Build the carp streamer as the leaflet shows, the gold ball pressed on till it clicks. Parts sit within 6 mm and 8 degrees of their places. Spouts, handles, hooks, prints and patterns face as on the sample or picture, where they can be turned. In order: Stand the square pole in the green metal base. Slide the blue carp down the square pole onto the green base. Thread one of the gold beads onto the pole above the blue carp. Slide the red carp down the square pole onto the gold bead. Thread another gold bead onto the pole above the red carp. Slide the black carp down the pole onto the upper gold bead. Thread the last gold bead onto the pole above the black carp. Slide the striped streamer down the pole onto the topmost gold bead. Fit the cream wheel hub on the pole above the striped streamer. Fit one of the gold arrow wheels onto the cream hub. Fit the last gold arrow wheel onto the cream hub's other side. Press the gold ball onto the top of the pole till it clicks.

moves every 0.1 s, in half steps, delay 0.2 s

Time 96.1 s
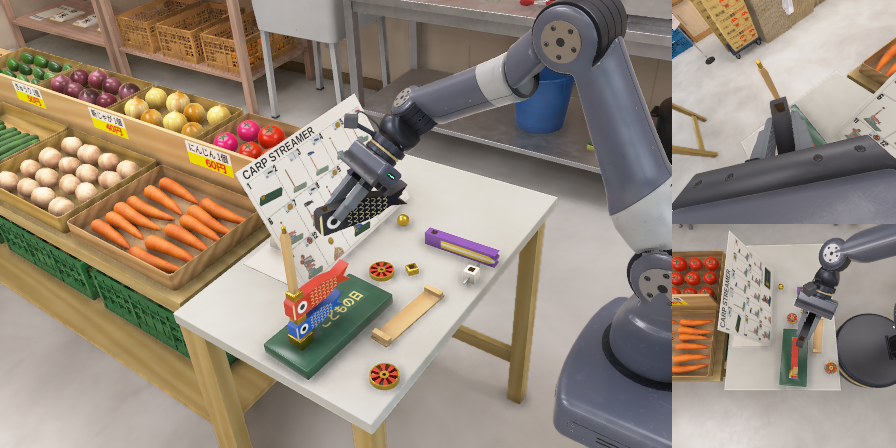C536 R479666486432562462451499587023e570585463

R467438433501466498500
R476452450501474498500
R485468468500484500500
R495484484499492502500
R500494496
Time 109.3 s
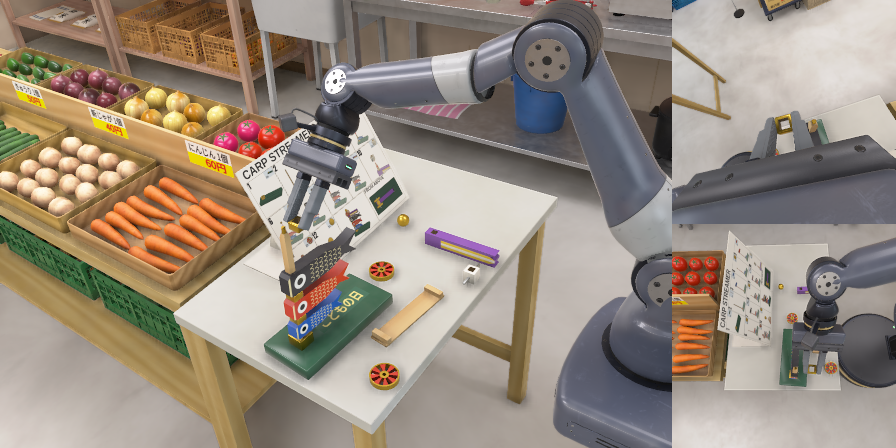C536 R466655464455574450425499567023e561586454

hold
hold
R504498500
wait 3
R490500511
R480500521499500502500
R473502527
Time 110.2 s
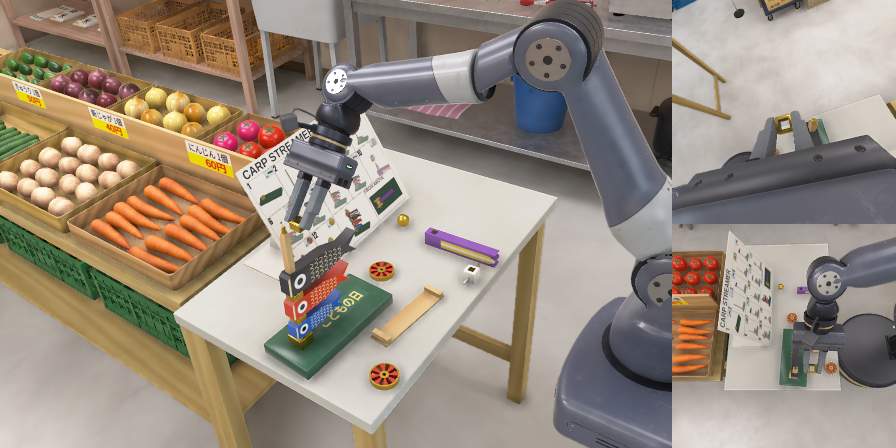C536 R466655465455574450426499567023e562586454

R473504527499500502500
R479510523
R488514514499500502500
R495514506
R499514502
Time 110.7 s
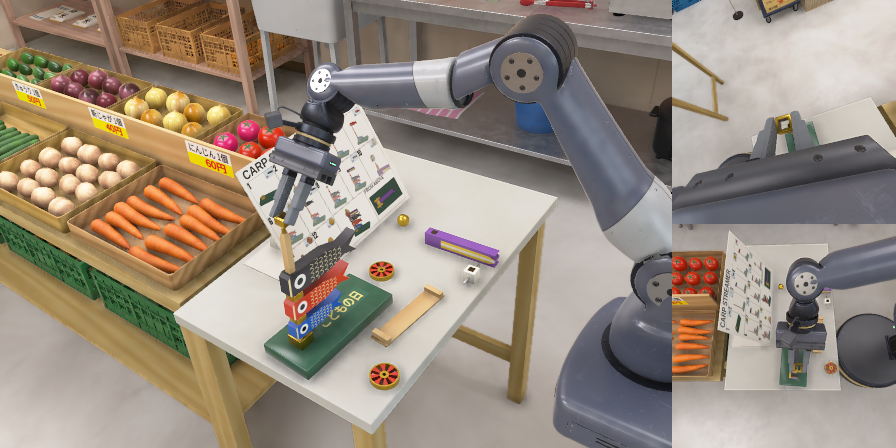C536 R459657471454573450425499567023e555592459

R503514499
R503516499
R503516499
R503516499
R503518499
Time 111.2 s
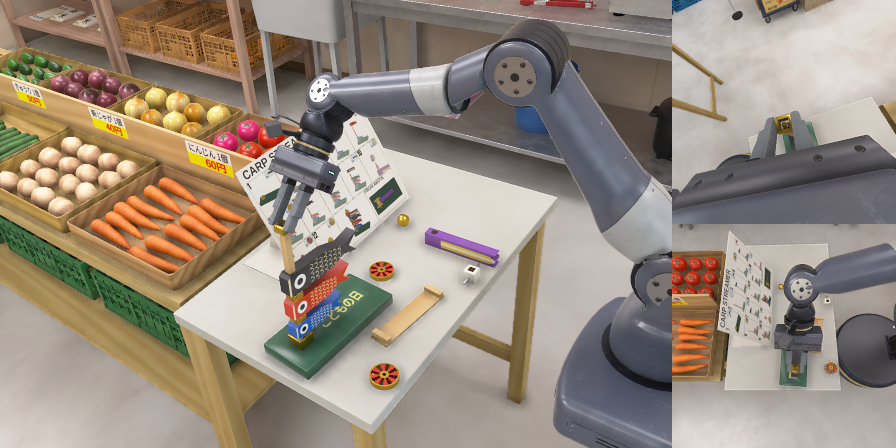C536 R458661472454573450425499567023e554594461

R503522499
R501534498
R501548498
R501556498
R501556498503502499500
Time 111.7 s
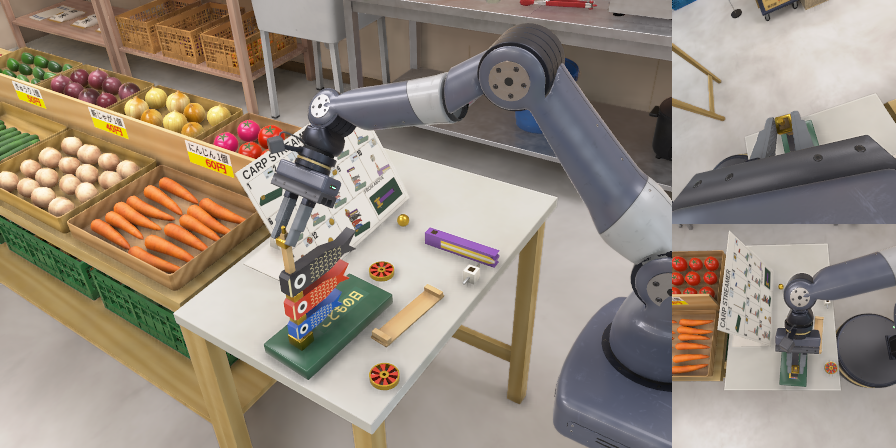C536 R458669472454573450425499567023e552595461

R501542498
R501530498
R501518498
R501512498
R503506499
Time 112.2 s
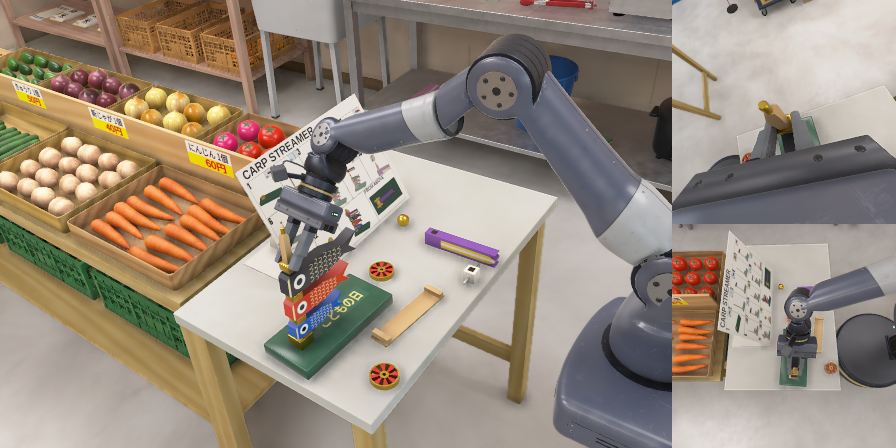C536 R458682471454574451426499567023e548599463

hold
hold
hold
R502500501500500500515
hold
hold
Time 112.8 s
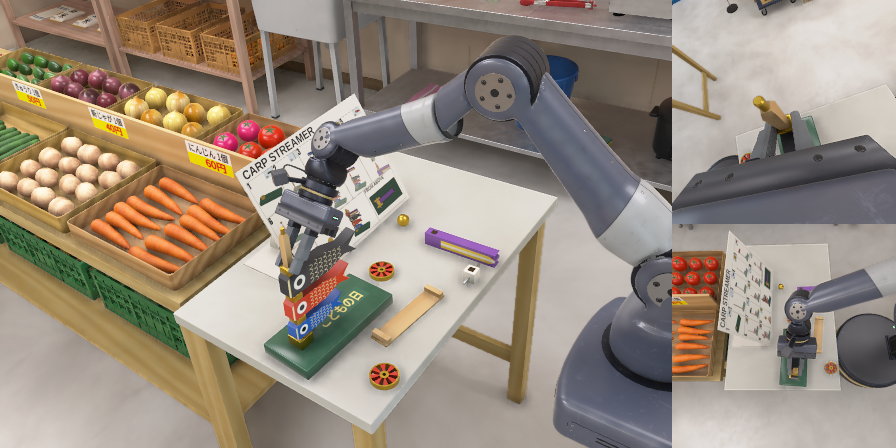C536 R458683471454574451426499567023e548600463

hold
R507488504
R513476514
R524466524500500500508
R533458533498504499500
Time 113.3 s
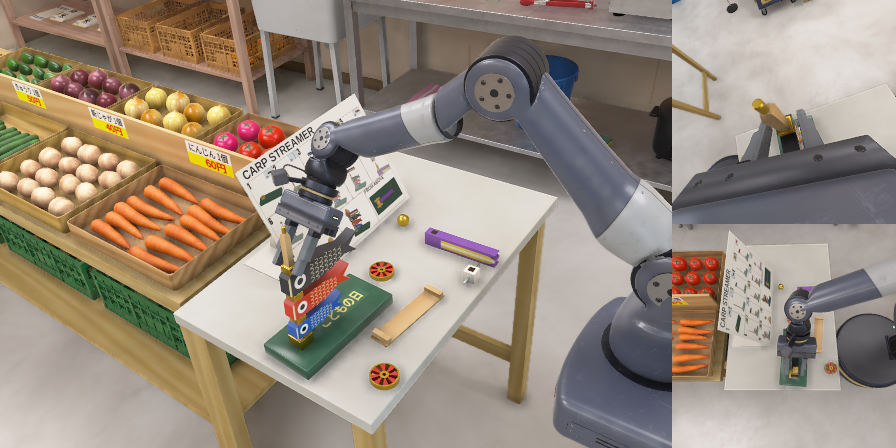C536 R458682472454574451426499567038e548600463

R543464543497512501500
R557482552495524504500
R565498558495534506500
R565506562496538507500
R563512562498536508500
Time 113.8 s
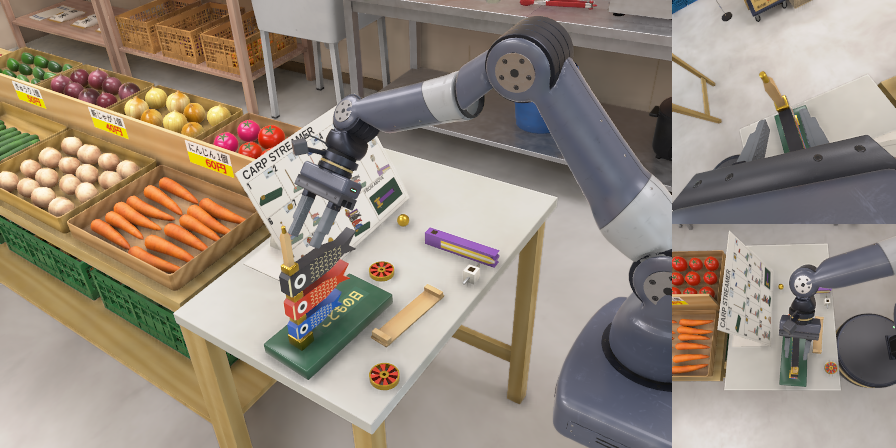C536 R468675482449572454433500574046e557594465

R563518562500536509500
R564522560502536510500
R565528558503536508500
R566534556503536508500
R566542554503536508500
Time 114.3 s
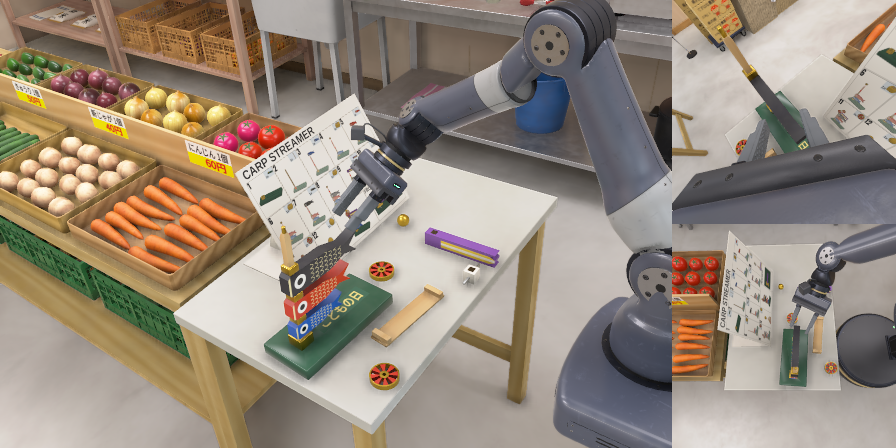C536 R485679499430566474463497593046e570587467

R563546553503536508500
R563550553502538505500
R564554555498538504500
R564552555496536503500
R567556557497538501500
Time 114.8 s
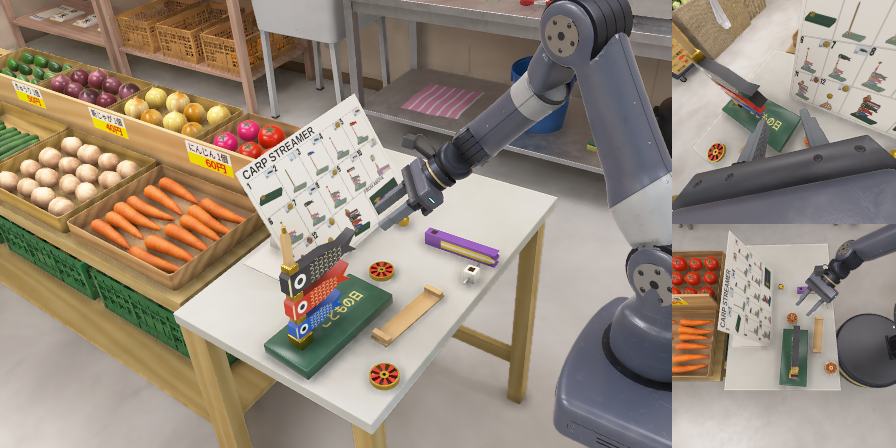C536 R503691515421561502498494600046e576588473

R566554554498538499500
R568554555496538498500
R572554557496538498500
R574552554495536497500
R573550551495536497500
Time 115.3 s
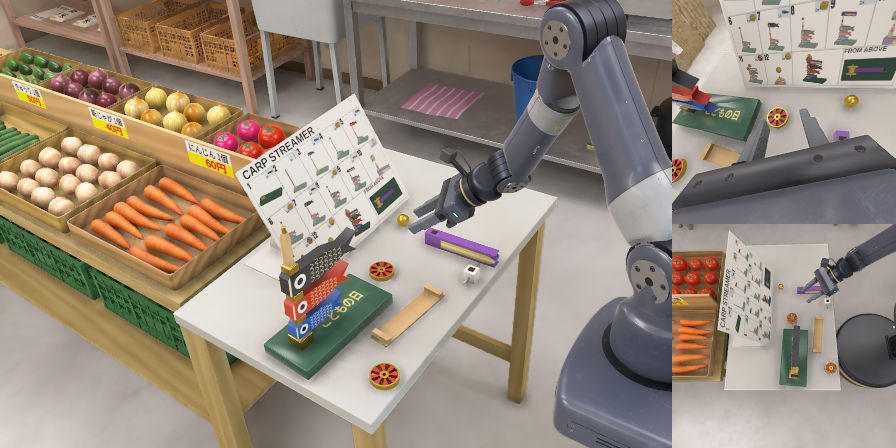C536 R521706530426561527533497594046e579595484

R563540544497530496500
R547528531499522497500
R528514516498514499500
R511504505
hold
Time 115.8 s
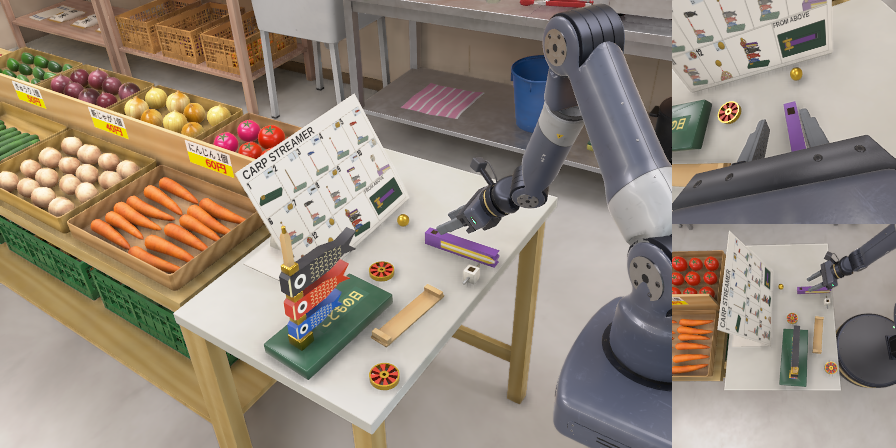C536 R538718543437564545558500581046e583602494

hold
hold
R501500498
R498506499
R492520503
R486532506
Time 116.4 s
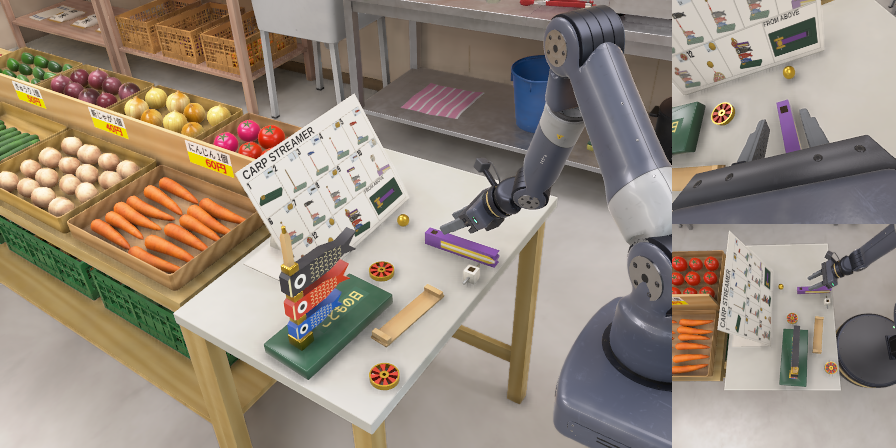C536 R539719544439564546560500580046e584602494

R484540510
R486540509
R490530506
R493522505
R493518505
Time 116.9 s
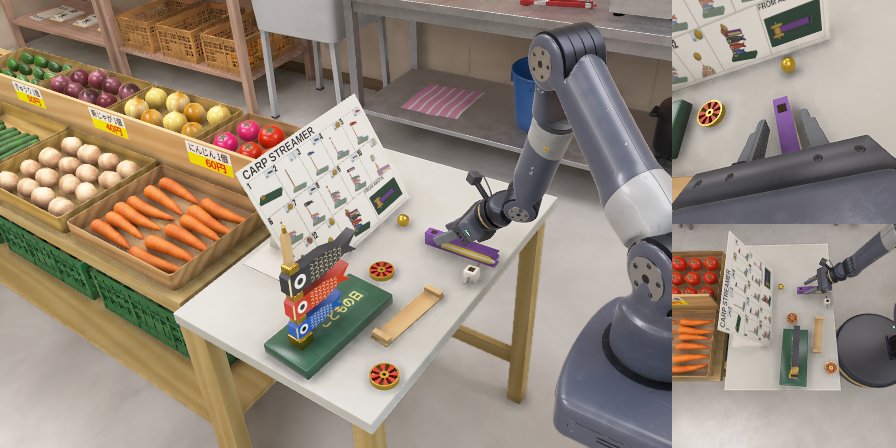C536 R536729546439564546560500580046e580610499

R496512503
hold
R500498500
R500498500500500500460
R500498500500500500460
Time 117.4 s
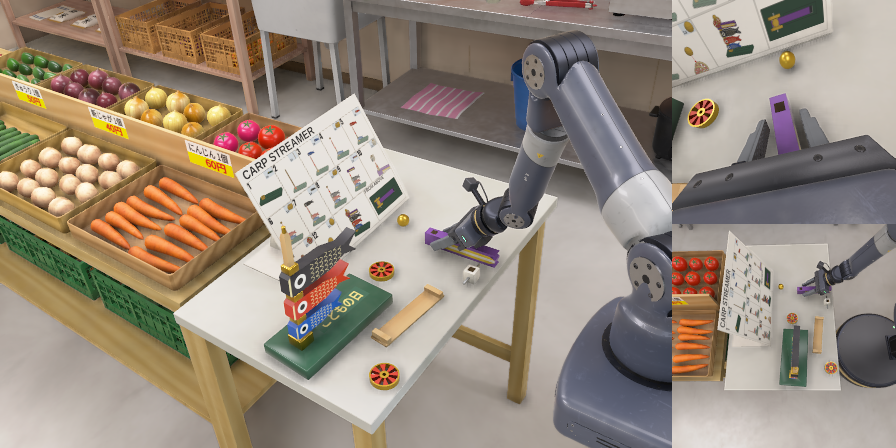C536 R534732547439564546560500580046e578614502

R501498498502500501460
R501498498502500501465
hold
hold
R500496500
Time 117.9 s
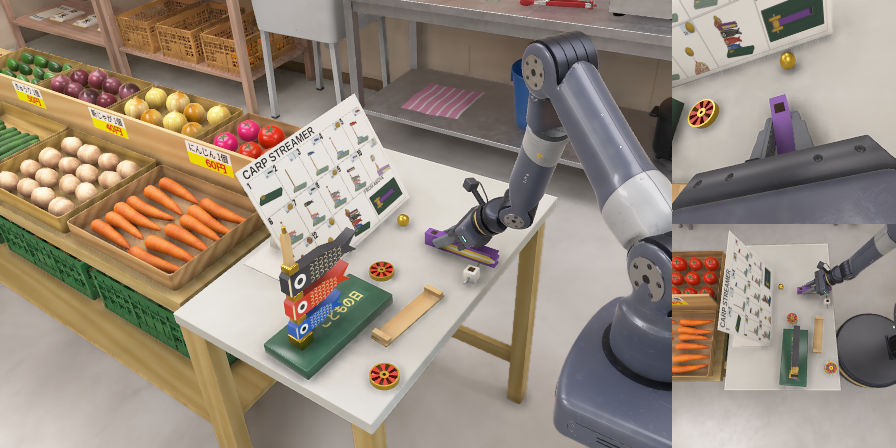C536 R534732547438564547560500580023e578614502

R500480500
R497460496500498500500
R483444480500488500500
R465434464502480501500
R452430453504474502500
R447432446505470503500
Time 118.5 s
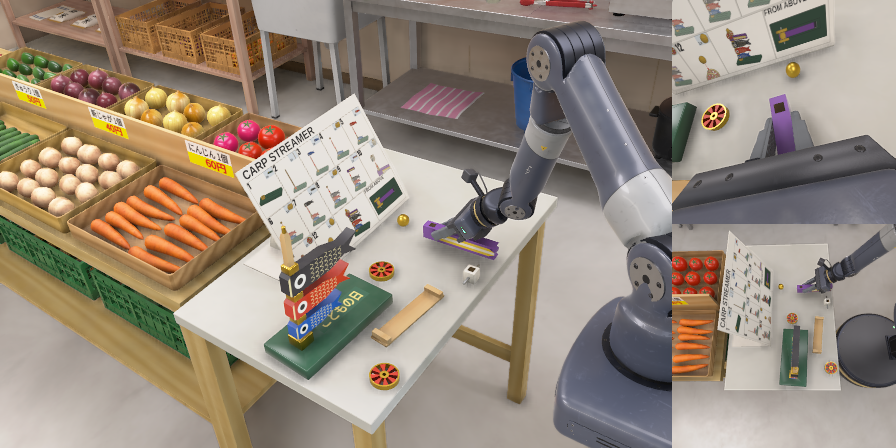C536 R533725545437564544557500582023e579608497

R458448456505474503500
R472464467504482502500
R488482485502490501500
hold
R500498500
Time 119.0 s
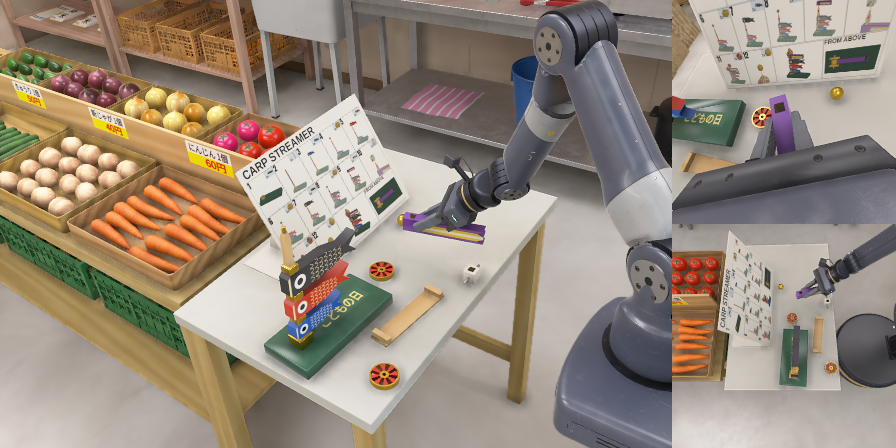C536 R521710534427561532538497593023e578597487

hold
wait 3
R498498499
hold
hold
hold
